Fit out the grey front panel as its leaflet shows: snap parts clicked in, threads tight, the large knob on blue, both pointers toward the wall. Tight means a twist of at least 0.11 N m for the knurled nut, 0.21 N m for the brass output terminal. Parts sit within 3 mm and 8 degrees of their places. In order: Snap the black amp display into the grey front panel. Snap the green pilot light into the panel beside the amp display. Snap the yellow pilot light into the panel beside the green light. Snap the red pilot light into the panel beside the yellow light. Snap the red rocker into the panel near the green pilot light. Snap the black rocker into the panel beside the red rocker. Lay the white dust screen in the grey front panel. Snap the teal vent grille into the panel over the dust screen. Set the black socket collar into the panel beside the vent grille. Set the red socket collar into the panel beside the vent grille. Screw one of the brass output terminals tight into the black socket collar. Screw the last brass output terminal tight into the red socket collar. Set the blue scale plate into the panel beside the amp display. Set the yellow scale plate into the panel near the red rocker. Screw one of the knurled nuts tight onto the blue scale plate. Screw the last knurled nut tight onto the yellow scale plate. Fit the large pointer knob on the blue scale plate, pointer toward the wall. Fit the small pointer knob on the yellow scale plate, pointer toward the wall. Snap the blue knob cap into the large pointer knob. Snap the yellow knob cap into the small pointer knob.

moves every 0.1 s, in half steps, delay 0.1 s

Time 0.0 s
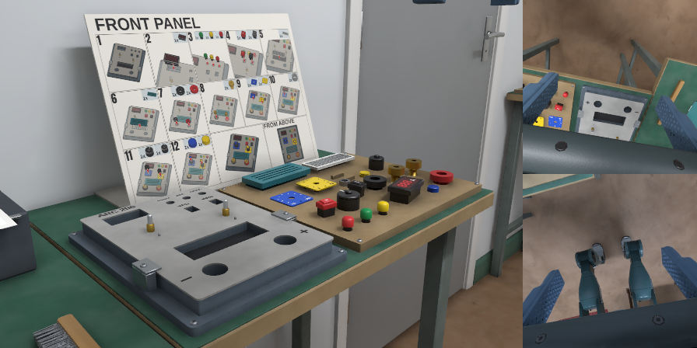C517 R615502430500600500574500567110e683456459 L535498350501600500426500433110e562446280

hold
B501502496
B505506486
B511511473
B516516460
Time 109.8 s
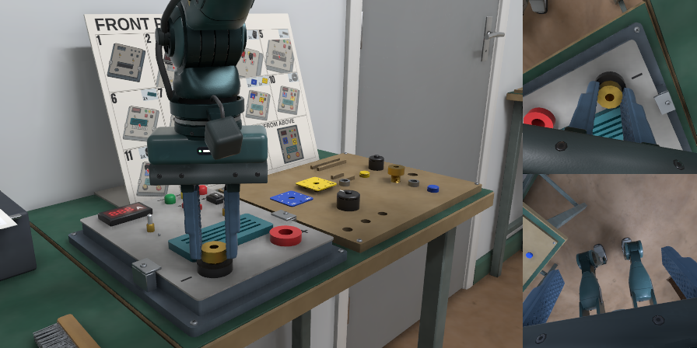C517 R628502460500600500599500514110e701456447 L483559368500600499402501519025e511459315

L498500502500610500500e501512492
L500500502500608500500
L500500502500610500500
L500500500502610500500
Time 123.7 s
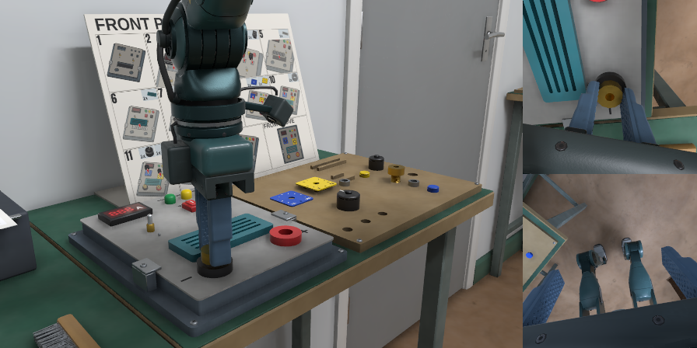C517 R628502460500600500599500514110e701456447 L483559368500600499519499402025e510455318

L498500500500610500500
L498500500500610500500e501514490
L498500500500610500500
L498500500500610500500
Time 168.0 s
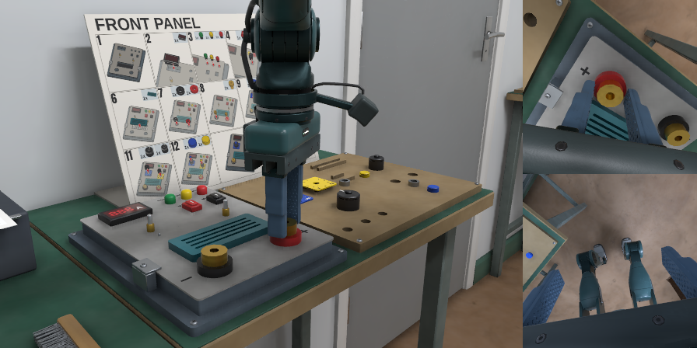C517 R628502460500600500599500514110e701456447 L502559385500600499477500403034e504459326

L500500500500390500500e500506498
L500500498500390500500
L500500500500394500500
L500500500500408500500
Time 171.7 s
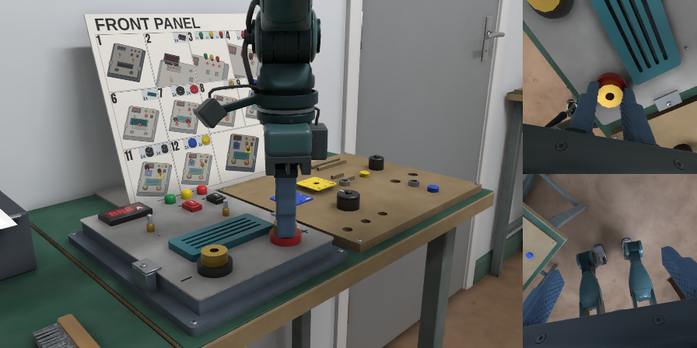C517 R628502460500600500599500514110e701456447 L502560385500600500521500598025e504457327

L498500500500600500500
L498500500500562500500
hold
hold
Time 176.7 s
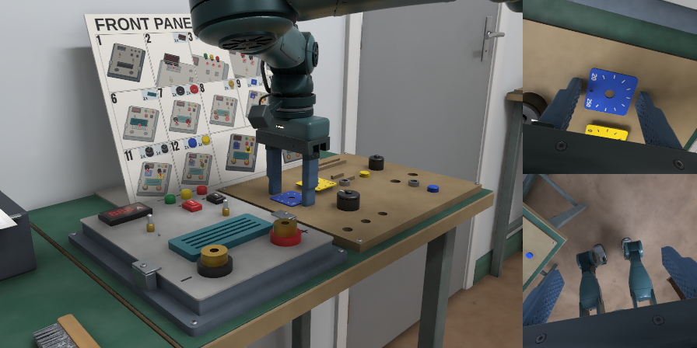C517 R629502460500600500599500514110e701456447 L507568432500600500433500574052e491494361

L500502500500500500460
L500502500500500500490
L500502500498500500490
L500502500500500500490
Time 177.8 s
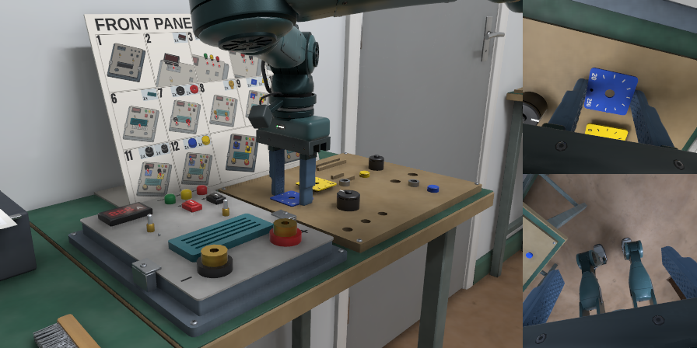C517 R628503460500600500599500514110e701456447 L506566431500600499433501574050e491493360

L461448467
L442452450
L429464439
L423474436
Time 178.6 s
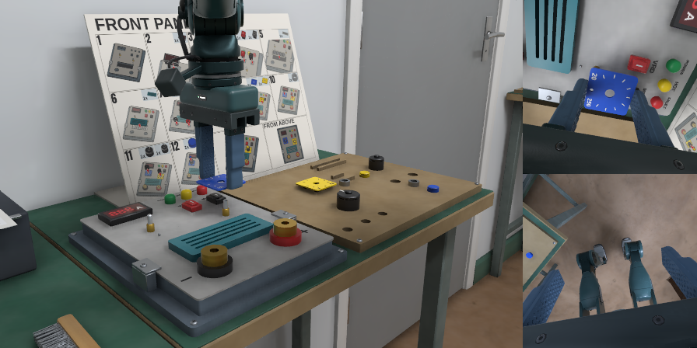C517 R628502460500600500599500514110e701456447 L477553407500600499433501574050e495470339

L425502435
L431508441
L449512458
L468514472
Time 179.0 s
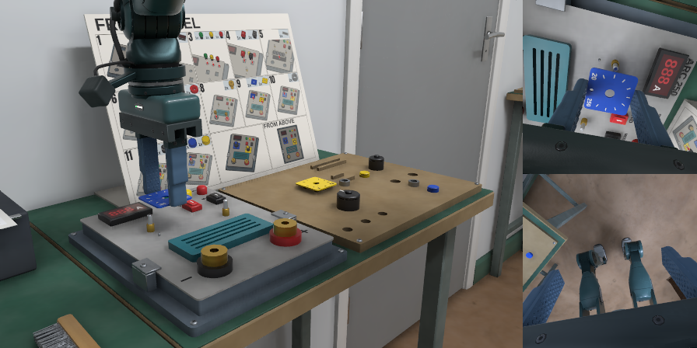C517 R628502460500600500599500514110e701456447 L463554395500600499433501574050e497467336

L485510487
hold
L500502500
hold
hold
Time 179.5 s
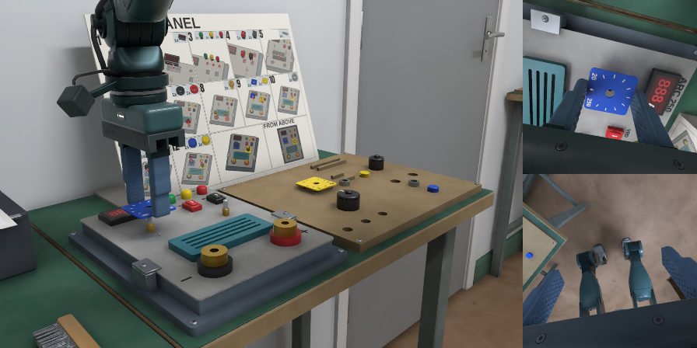C517 R628502460500600500599500514110e701456447 L461556393500600499433501574050e497467336

hold
L500504500
L498510500
L498516500
L500520500
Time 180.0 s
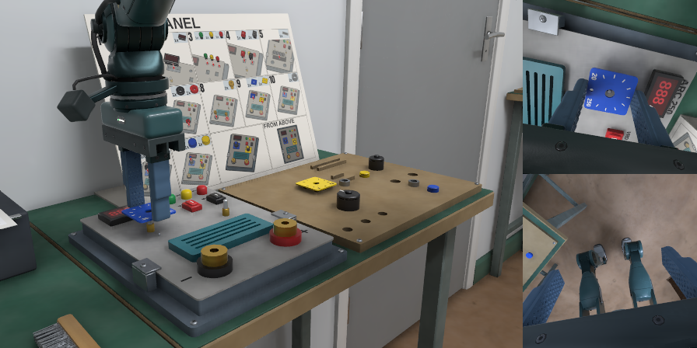C517 R628502460500600500599500514110e701456447 L461558393500600499433501574050e496468337

L500522500
L500520500
hold
L500504500
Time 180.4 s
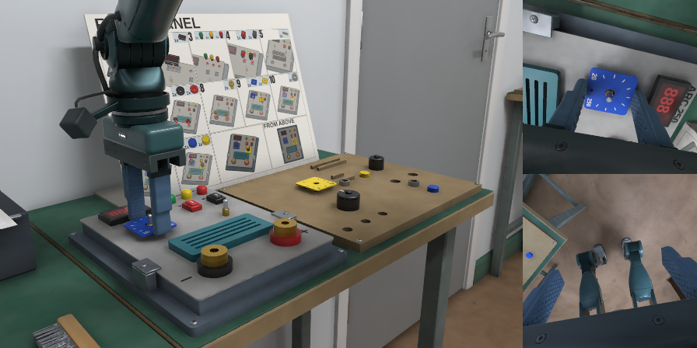C517 R628502460500600500599500514110e701456447 L461562393500600499433501574050e495469338

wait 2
L500502500
L500504500
L500506500
L500506500
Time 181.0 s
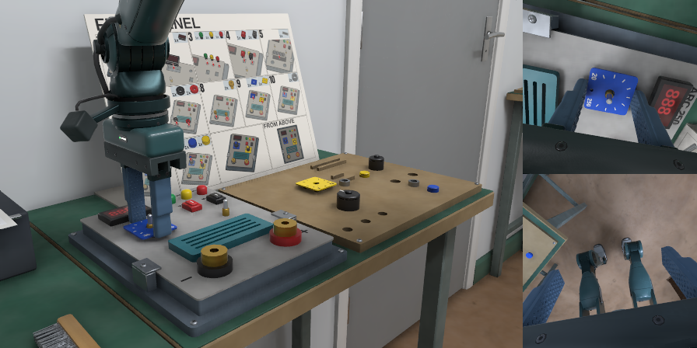C517 R628502460500600500599500514110e701456447 L461563393500600499433501574050e495470338

L500504500
hold
hold
L500502500500500500510
L500502500500500500509
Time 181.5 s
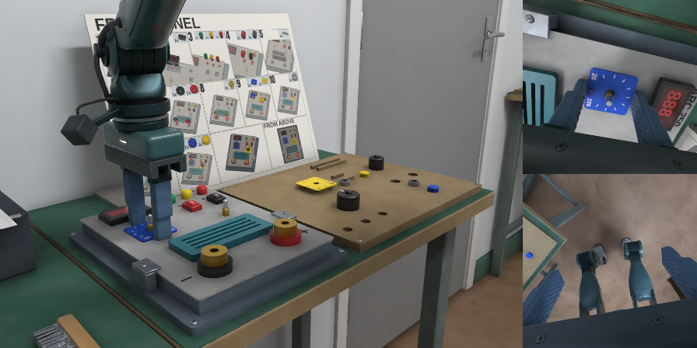C517 R628502460500600500599500514110e701456447 L461563393500600499433501574050e495470338

hold
hold
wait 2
L500480498
L502462500500500500504
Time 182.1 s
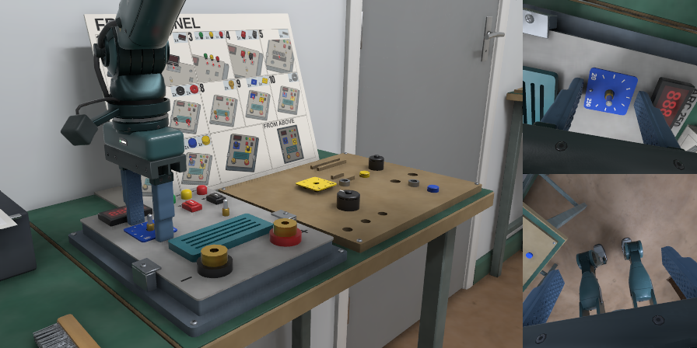C517 R628502460500600500599500514110e701456447 L461563393500600499433501574059e496469338

L506460506500496500500
L515472513500488500500
L526482524500478500500
L537488535500470500500
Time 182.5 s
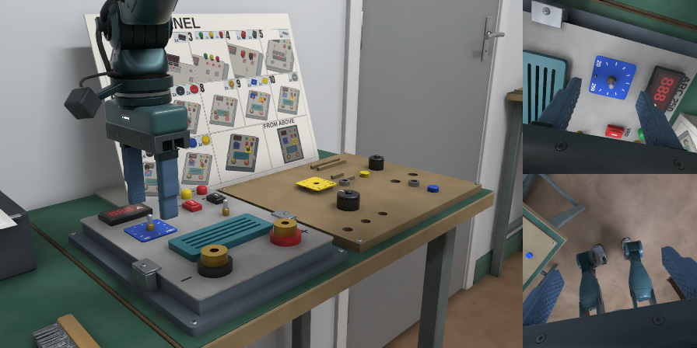C517 R628502460500600500599500514110e701456447 L463555395500600499428501570062e496467336

L543494539500468500500
L543496541500466500500
L543496541500464500500
L545498541500464500500
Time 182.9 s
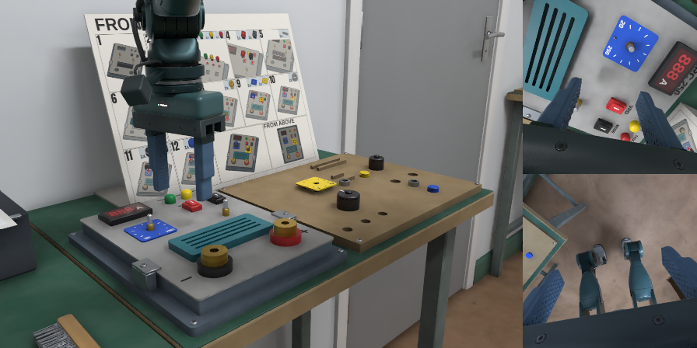C517 R628502460500600500599500514110e701456447 L472554403500600499413500550062e495469339

L545500541500464500500
L545502541500464498500
L545502541502464498500
L545502541500466500500
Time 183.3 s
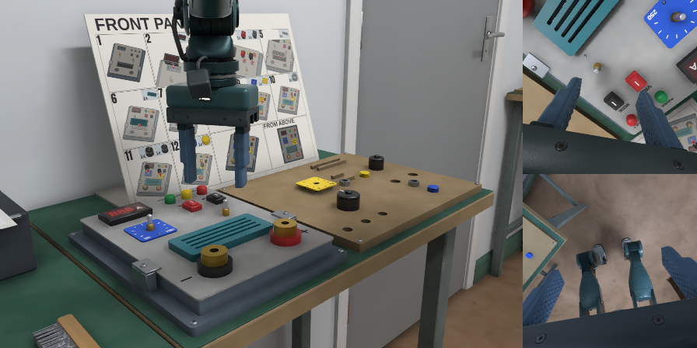C517 R628502460500600500599500514110e701456447 L482554412500600499403501524062e493473343

L545502543500464500500
L545504543500464500500
L543504541500464500500
L543504541500464500500
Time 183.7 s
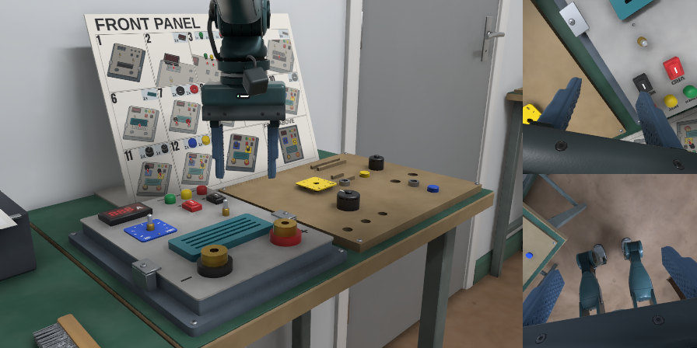C517 R628502460500600500599500514110e701456447 L492554421500600499400500497062e491481350

L545506541500466500500
L545508541500466500500
L545508541502464500500
L543508541502464500500
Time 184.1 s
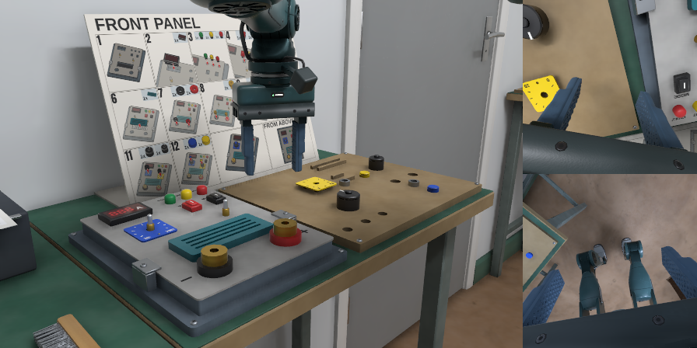C517 R628502460500600500599500514110e701456447 L502556430500600499404500471062e491490358

L543510541500464500500
L543514541500464500500e505532546
L543516539500466500500e507528546
L539516535500470500500e511534543
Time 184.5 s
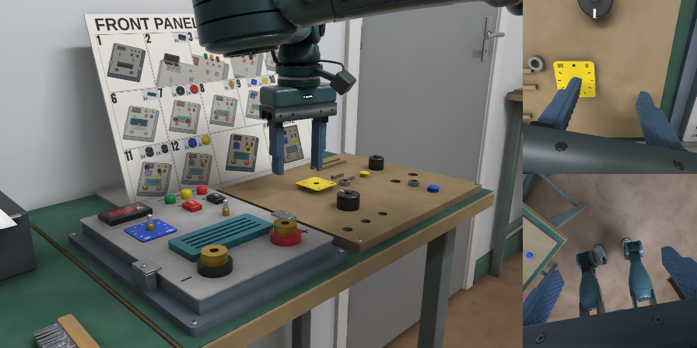C517 R628502460500600500599500514110e701456447 L512558439500600499416499446062e492498369

L530520526500478500500e510530531
L519522517500484500500
L509514507
L502504502
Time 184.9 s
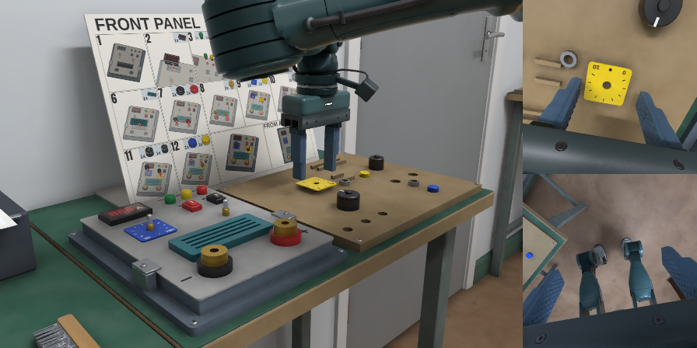C517 R628502460500600500599500514110e701456447 L518562444500600499426499433062e494503374

hold
hold
L500512500
L500522500
L500518500
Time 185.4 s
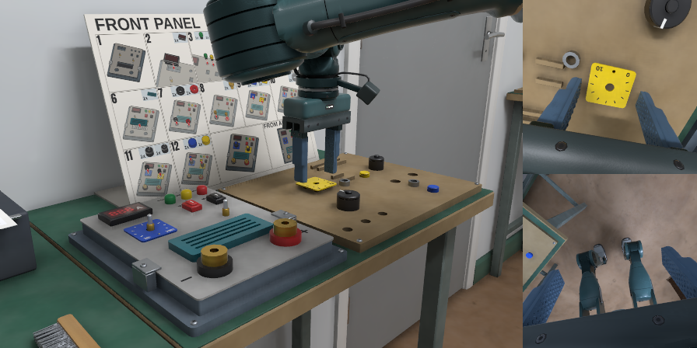C517 R628502460500600500599500514110e701456447 L518564444500600499426499433062e494504374

L500508500
hold
hold
L500500500502500500460
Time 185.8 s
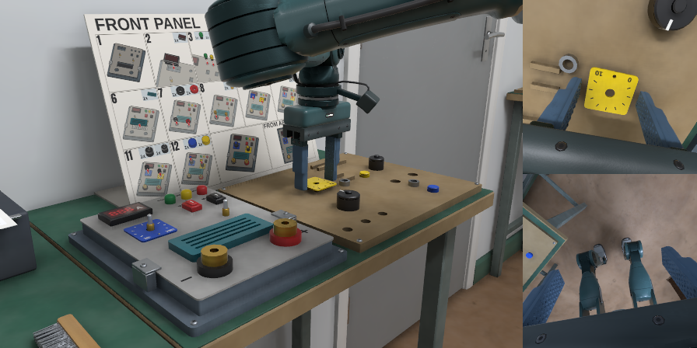C517 R628502460500600500599500514110e701456447 L518566444500600499425499433062e494504374

L500500500502500500460
L500500500500500500460
L500500500500500500460
L500500500500500500490
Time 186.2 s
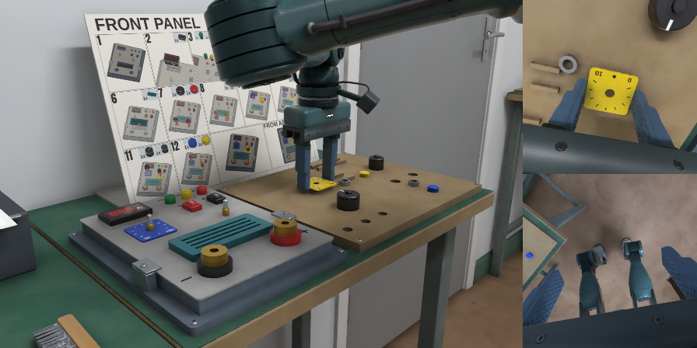C517 R628502460500600500599500514110e701456447 L518566444500600500425500433049e494504373

L500500500500500500490
L500500500500500498490
hold
hold
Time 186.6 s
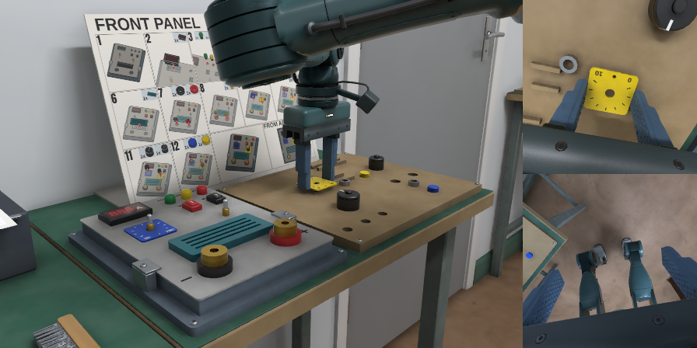C517 R628502460500600500599500514110e701456447 L518566444501600500425500433049e494504373

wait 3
L489484489
L476466474
L460460453
L445466434
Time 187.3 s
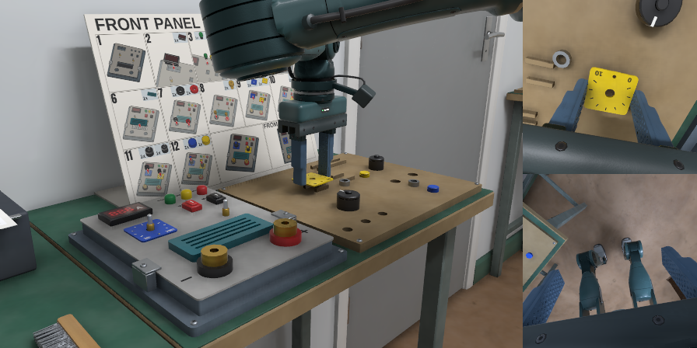C517 R628502460500600500599500514110e701456447 L514561441501600500425500433049e492498367

L436472425
L432478421498500500500
L432484421
L434488423
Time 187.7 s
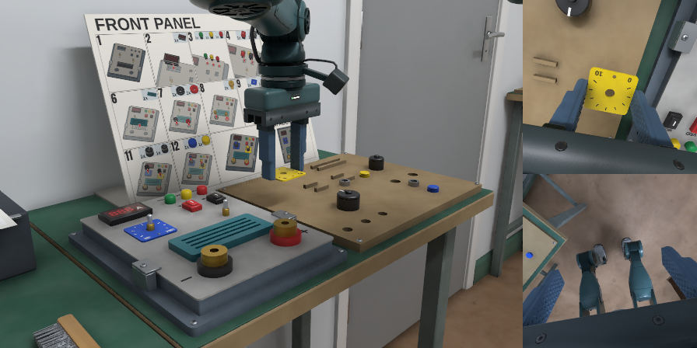C517 R628502460500600500599500514110e701456447 L500555424500600500426500433049e491480350

L434492425
L439498430
L454506449
L469512466
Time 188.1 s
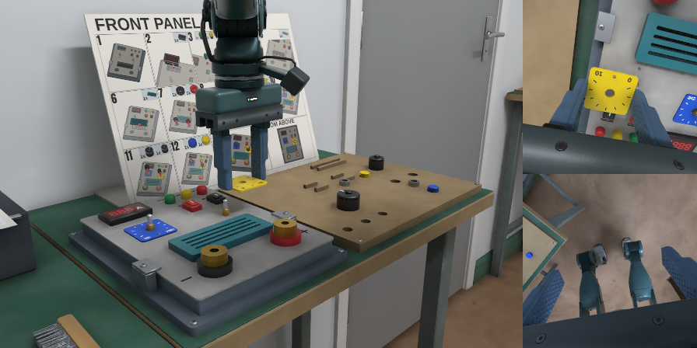C517 R628502460500600500599500514110e701456447 L486554408501600499426500433049e495468340

L485510483
hold
hold
hold
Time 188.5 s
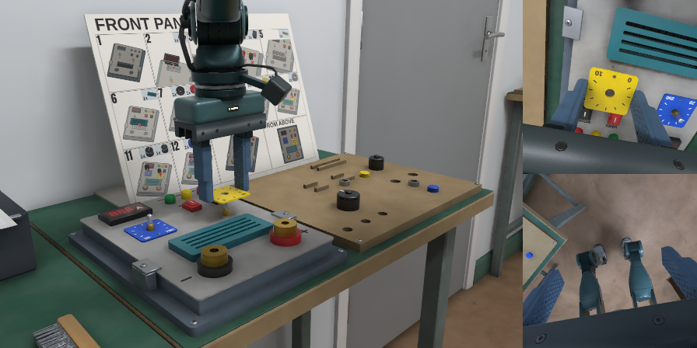C517 R628502460500600500599500514110e701456447 L483556405501600499425500433049e496467339

hold
hold
L502500502
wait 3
L500504500
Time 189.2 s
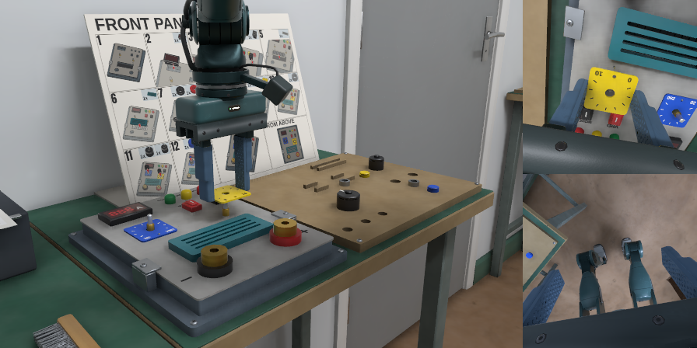C517 R628502460500600500599500514110e701456447 L483556405501600499425500433049e495467339

L500510500
L500518500
L500522500
L498522500
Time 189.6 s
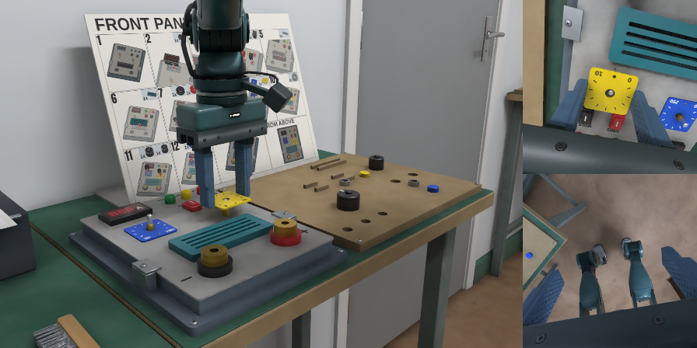C517 R628502460500600500599500514110e701456447 L484559406501600499425500433049e495468341

L498518500
L500510500
hold
hold
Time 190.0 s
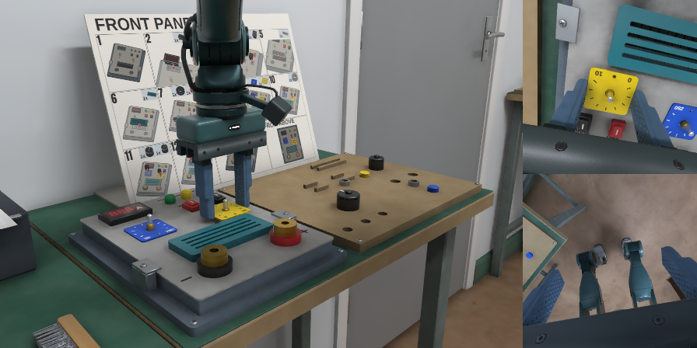C517 R628502460500600500599500514110e701456447 L483562405501600499425500433049e494469341

L500502500
L500506500
L500508500
L500506500
hold
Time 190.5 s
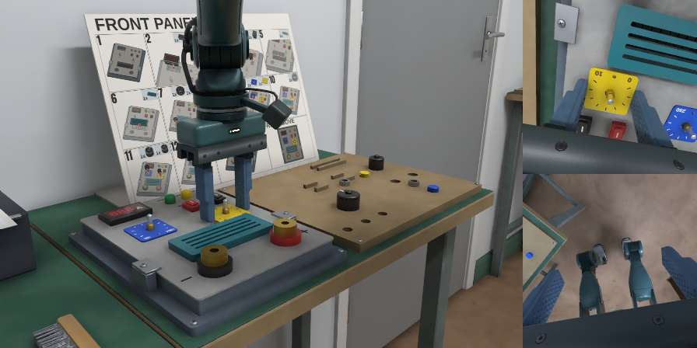C517 R628502460500600500599500514110e701456447 L483563405501600499425500433049e494470342

hold
L500502500500500500510
L500502500500500500509
hold
hold
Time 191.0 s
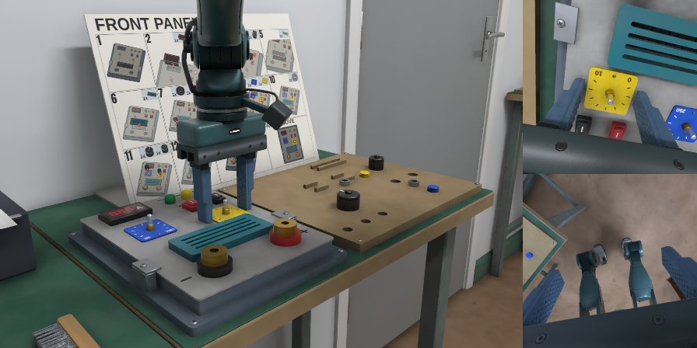C517 R628502460500600500599500514110e701456447 L483563405500600499426500433058e494470342

hold
hold
L500480500
L504460502500500500472e507490481
L513458511500504500500
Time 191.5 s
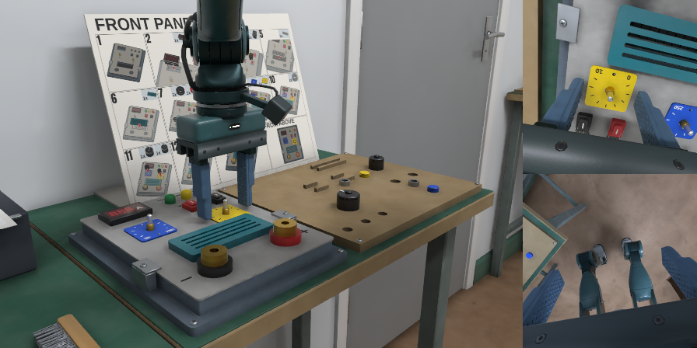C517 R628502460500600500599500514110e701456447 L484559406500600499426500433058e495469340

L526468524500508500500
L548480545500516500500
L567490563500522500500
L576496570500524500500
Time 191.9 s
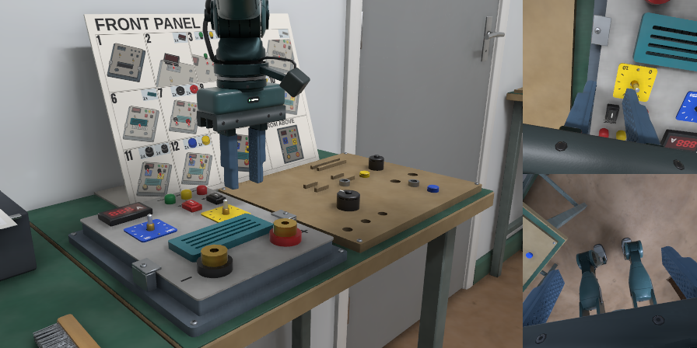C517 R628502460500600500599500514110e701456447 L494554415500600499418500442030e493474344

L576502570500524500500
L578508570500524500500
L578510570500524500500
L576514570500524500500
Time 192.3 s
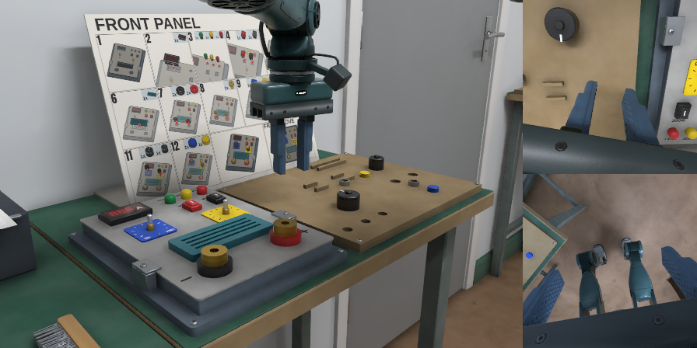C517 R628502460500600500599500514110e701456447 L511555430500600499409500458030e491490359

L574516571500524500500
L571520567500524500500
L567524561500522500500e524550576
L548526545502516500500
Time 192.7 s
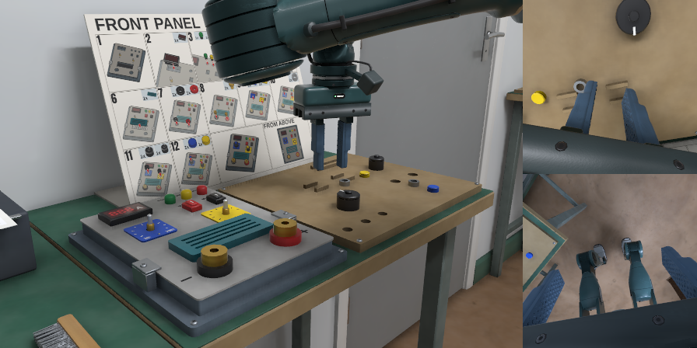C517 R628503460501600500599499514110e701456447 L527559445500600499403500475030e495505377

L528524528502510500500
L513516511
hold
hold
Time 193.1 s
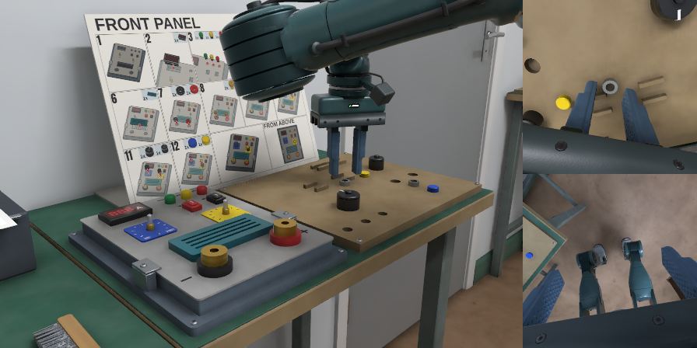C517 R628502460500600500599500514110e701456446 L531563448500600500402500479030e497508381

hold
hold
L500514500
L500528500
L500522500
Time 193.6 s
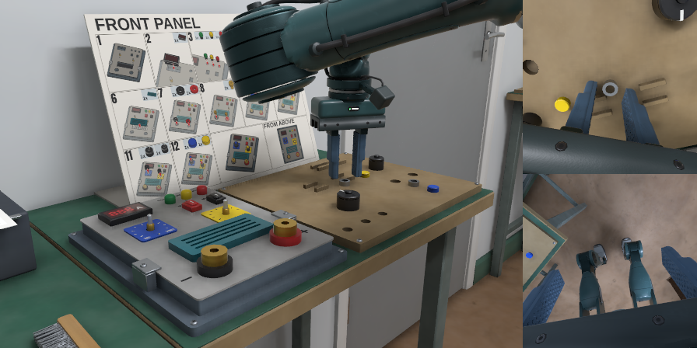C517 R628502460500600500599500514110e701456447 L531566448500600500402500479030e498509381

L500508500
L500502500
L500502500500500500470
hold
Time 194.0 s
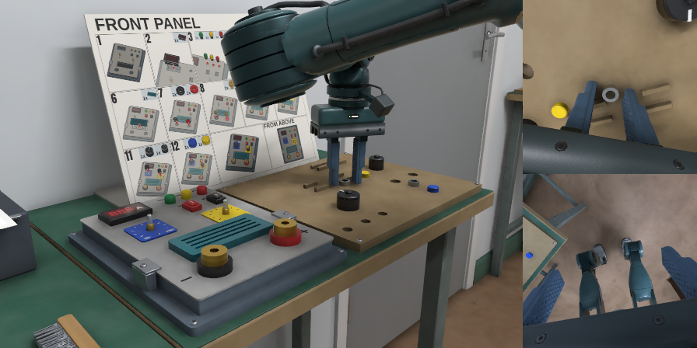C517 R628502460500600500599500514110e701456447 L531567448500600500402500479027e498509381

hold
hold
hold
hold
L496474498500498500500
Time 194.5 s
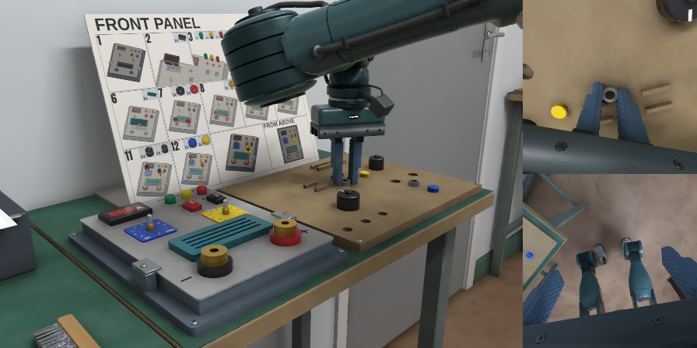C517 R628502460500600500599500514110e701456447 L531567448500600500402500479017e498510381

L489450493500494500500
L470440474500484500500
L451444458498472500500
L438454449498466498500
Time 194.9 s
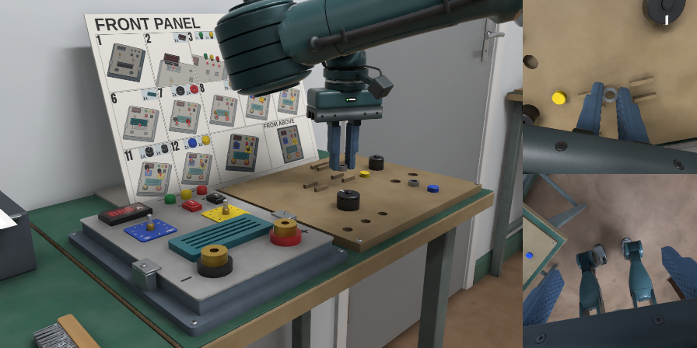C517 R628503460500600500599500514110e701456447 L526557445500600500404500471017e494503374

L434468447500464500500
L434480445500464500500
L434486445500464500500
L432490445500464500500
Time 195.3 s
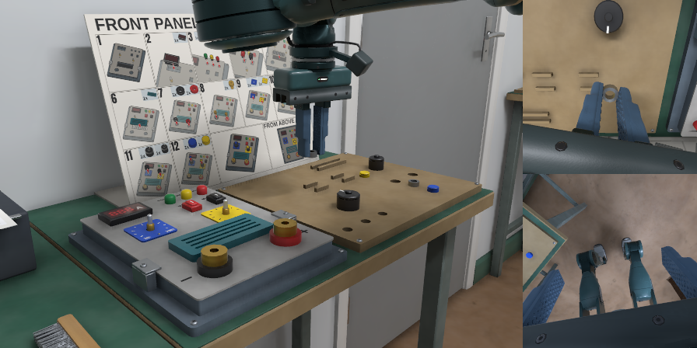C517 R628502460500600500599500514110e701456447 L511550433500600499416500446017e491490359

L432492445500464500500
L434494447500464500500
L434498447498464500500
L432500445498462500500
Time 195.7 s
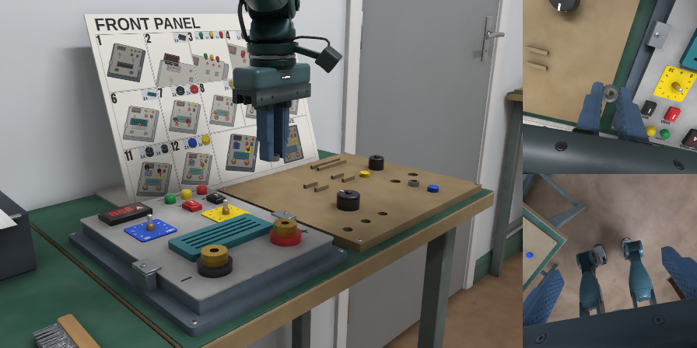C517 R628502460500600500599500514110e701456447 L496549421500600500434500425017e492476346

L432502445500462500500
L432504447500464500500
L432506445500464500500
L434508445500464502500
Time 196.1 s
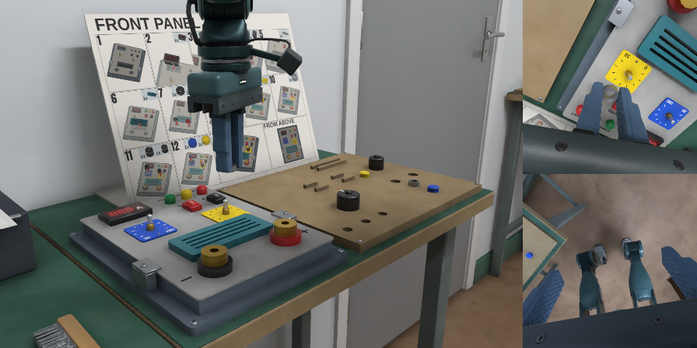C517 R628502460500600500599500514110e701456447 L481549409501600499458500409017e495467339

L434512445500464502500
L436514447500466500500
L440518452500468500500
L453520465500476500500
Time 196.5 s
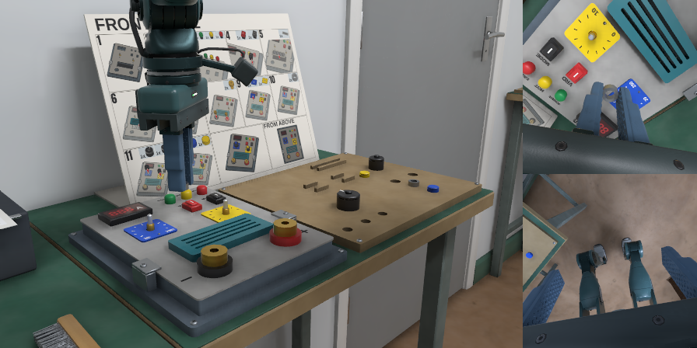C517 R628502460500600500599500514110e701456447 L466552397501600500484500401017e497464337

L470520478498484500500
L487512489498492502500
hold
L500498498500500500500
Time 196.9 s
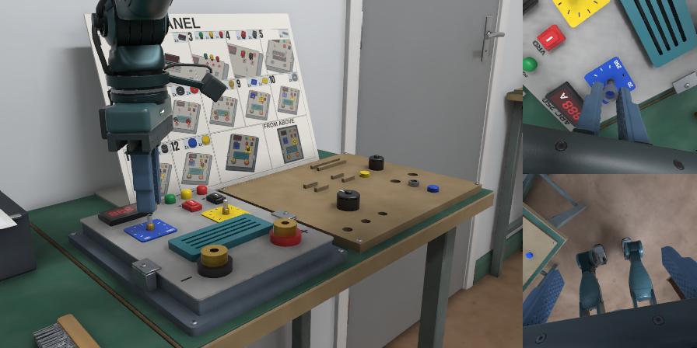C517 R628502460500600500599500514110e701456447 L461556393500600499495499400017e497465337

hold
hold
L498504502
L498510502
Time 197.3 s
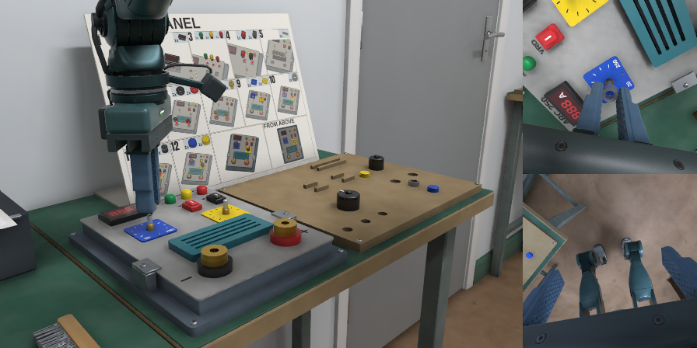C517 R628502460500600500599500514110e701456447 L461555393500600499495499400017e497465337

L500518500
L500520500
L500520500
L500518500
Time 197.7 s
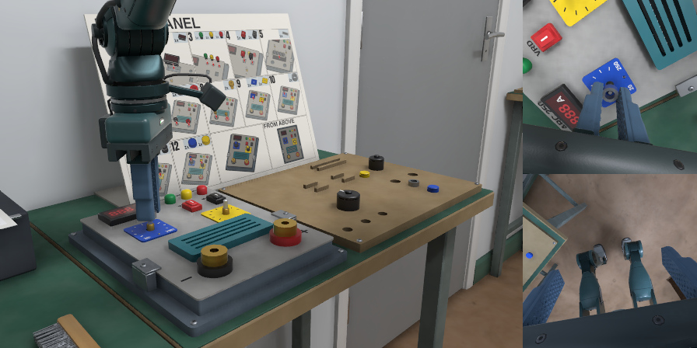C517 R628502460500600500599500514110e701456447 L461559393500600499495499400017e496467338

L500510500
hold
hold
L500502500
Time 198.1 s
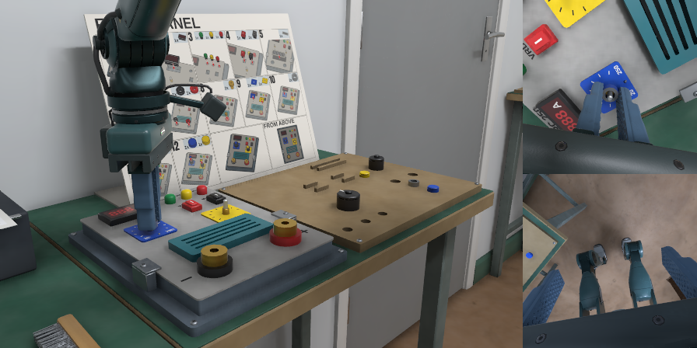C517 R628502460500600500599500514110e701456447 L461561393501600499495499400017e496467339

L500504500502506500500
L500504500502532500500
L500504500500560500500
L500504500500584500500
